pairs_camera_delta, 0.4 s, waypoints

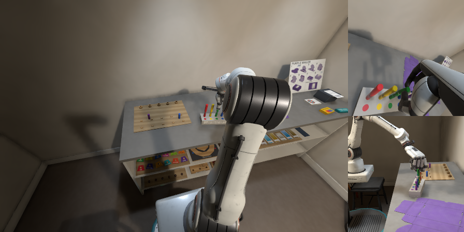R 327 -73 902, 10 71 69, 44 -66 61, 6, tips 25 45 155, 26 82 157, 9 64 89, -15 61 80, -31 59 72. Base. Camera 1519, 0 -72 -69

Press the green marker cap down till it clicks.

position x=+2 y=-19 z=-12 rotation rx=+0.0 ry=+0.0 rz=+0.0 grip=+7 thumb thumb_x=+0 thumb_y=-4 thumb_z=+0 index index_x=-1 index_y=+8 index_z=+0 middle middle_x=+0 middle_y=-1 middle_z=+9 ring ring_x=+0 ring_y=-2 ring_z=+8 little little_x=+1 little_y=-4 little_z=+9 | base forward=+0 left=+0 turn_left=+0.0
